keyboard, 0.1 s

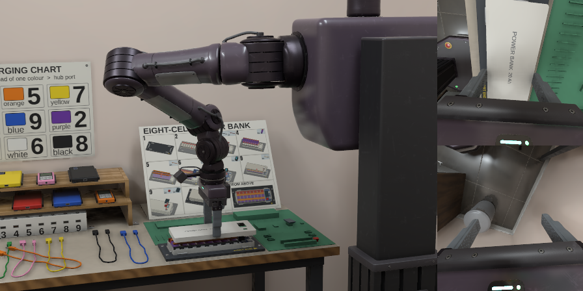R 497 402 2007, 0 100 0, -66 0 75, 110. L -24 517 1644, -2 100 6, -26 -6 96, 79. Base. Camera 576, 0 18 98, 100 1 0

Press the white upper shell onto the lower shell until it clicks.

L> a1 f2 s1 x11
